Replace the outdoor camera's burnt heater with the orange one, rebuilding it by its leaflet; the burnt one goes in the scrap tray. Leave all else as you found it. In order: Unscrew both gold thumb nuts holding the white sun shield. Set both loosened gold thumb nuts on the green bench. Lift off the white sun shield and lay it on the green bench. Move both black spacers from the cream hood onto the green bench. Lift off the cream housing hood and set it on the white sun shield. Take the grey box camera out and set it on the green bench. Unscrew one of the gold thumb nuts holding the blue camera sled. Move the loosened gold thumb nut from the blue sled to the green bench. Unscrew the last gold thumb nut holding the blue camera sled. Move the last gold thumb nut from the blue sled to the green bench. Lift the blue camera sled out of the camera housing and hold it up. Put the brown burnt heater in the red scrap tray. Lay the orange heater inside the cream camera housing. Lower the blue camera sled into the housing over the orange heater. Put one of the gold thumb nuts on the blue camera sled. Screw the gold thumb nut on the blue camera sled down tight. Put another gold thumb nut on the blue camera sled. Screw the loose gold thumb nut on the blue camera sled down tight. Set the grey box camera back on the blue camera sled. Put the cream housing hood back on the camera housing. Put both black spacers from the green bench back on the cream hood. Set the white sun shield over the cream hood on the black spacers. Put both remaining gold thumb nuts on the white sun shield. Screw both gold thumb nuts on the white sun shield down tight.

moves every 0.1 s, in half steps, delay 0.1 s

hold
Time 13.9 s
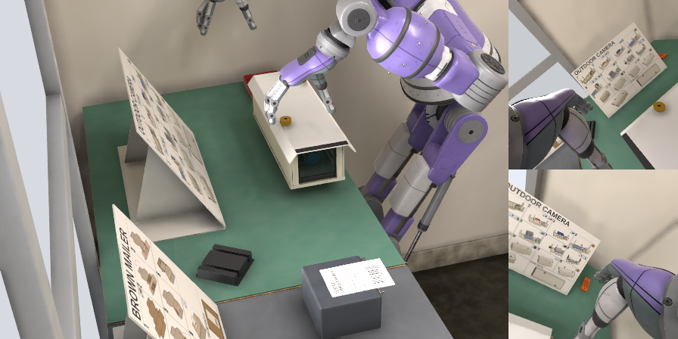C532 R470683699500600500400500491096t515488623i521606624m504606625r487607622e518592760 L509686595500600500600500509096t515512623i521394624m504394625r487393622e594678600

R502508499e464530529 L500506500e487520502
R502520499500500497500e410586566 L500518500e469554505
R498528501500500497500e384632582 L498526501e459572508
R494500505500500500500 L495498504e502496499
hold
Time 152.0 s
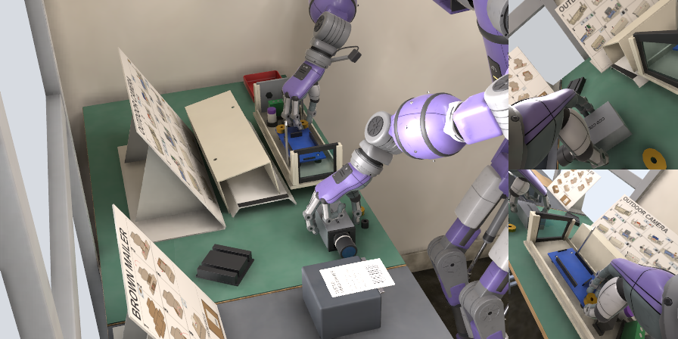C532 R512731666500600501436501423017t515531624i524564626m506563625r490540561e546658753 L523742578500600498598500521071t515496625i524411626m506410625r490460566e595658537

R502500500498432500500
R500500500500436500500r500501497
R500498500500436498500e491504487
R500498500500434498500e492534490
R500500500500432500500r500501498e489548485
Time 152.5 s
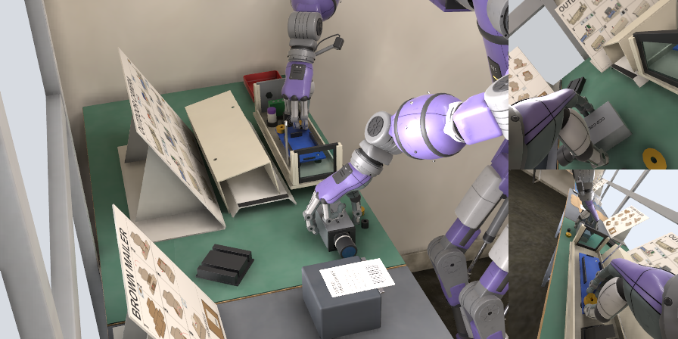C532 R512731666500600501483501401017t515531624i524563626m506563625r490541557e545657751 L523741578500600498598500521071t515496625i524411626m506410625r490460566e595658537

R502500500500420500500
R502498500500400500500
R502498500500386498500
R502498500500384500500
R502498500500410500500
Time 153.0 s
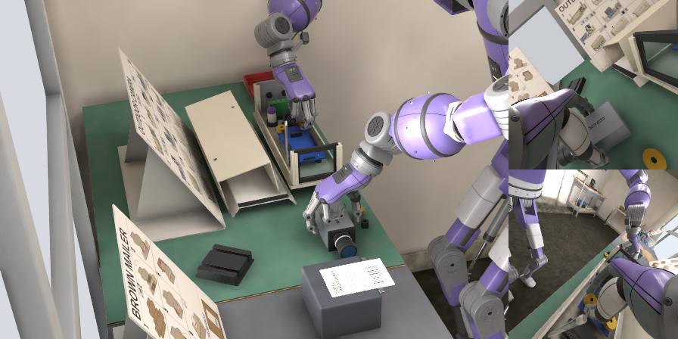C532 R512731666500600500561500421017t515530624i524563626m506563625r490542556e536665737 L523742578501600498598500521071t515496625i524411626m506410625r490460566e595658537

R502498500500454500500
R502498500
hold
R502498500502500500500r500501500
R502498500502502500500t500506499i499497499m500497499
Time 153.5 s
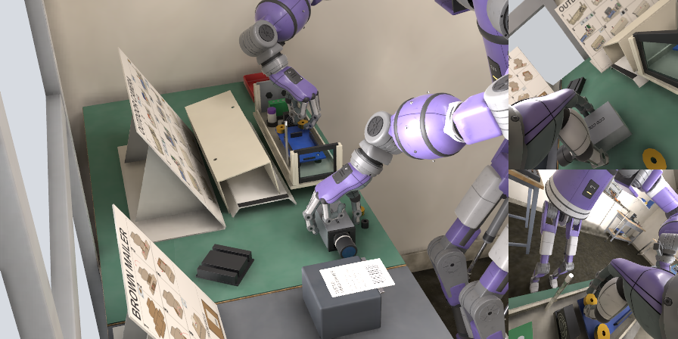C532 R512731665500600500582500443018t515530624i524562625m506562625r490542556e534666731 L523742578500600498598500521071t515496625i524411626m506410625r490460566e595658537

R502498500502504500500t501500500i500501500m500501500r500499500
Rt500499500r500499500
R501498502500506500500t500499500i500502500m500502500e501490504
R500500502500532500500t500499500i500502500m500502500
R500500502500574502500t500498500i500504500m500504500
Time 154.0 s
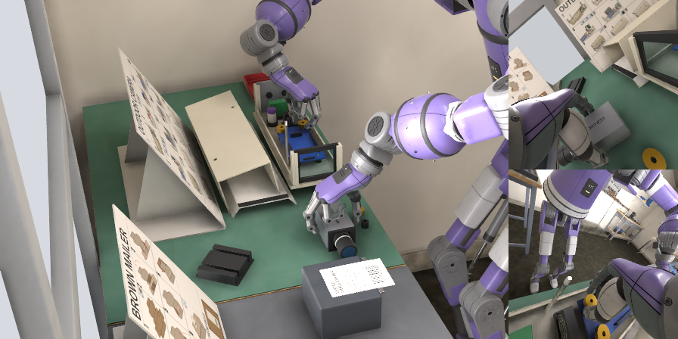C532 R512730665500600500579500439022t515527625i524564625m506564625r490542556e535665734 L523741578500600498598500521071t515496625i524411626m506410625r490460566e595658537

R500502502500604502500t500497500e542490582
R501498502500612502500i500504500r500500501
R500498500500602500500t500499500m500502500r500499505e539470561
R500498498498586501500r500498506
R500500498498576501500r500499506e520470527
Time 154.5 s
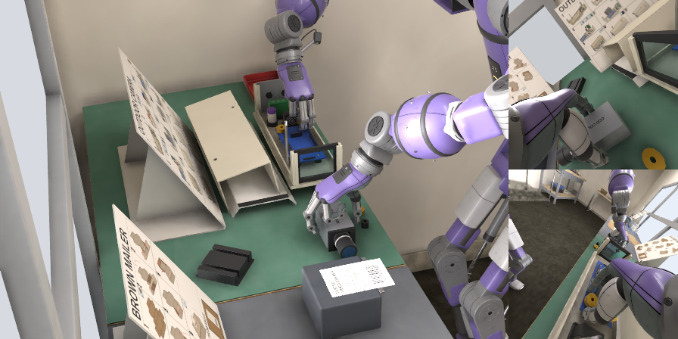C532 R512730666500600502505502400029t515524625i524569626m506568625r490541559e544660750 L523741578500600498598500521071t515496625i524411626m506410625r490460566e595658537

R502502500498572500500r500500505e512472517
R500498500498568500500
R500498498498568500500r500500502
R500498498500570502500r500500501
R500502500500580500500r500500501
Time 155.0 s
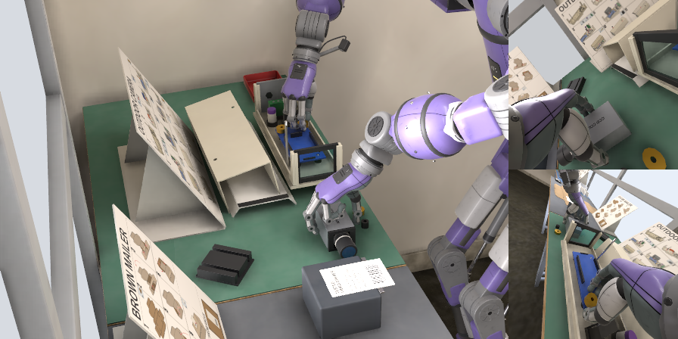C532 R512730666500600501446501416030t515524625i524569626m506569625r490541565e547658753 L523742578500600498598500521071t515496625i524411626m506410625r490460566e595658537

R498500500500592502500e481526475
R496498499500602502500
R496498499500610502500
R498502500500612502500e450530416
R500500498501612502500t500502500i500498500
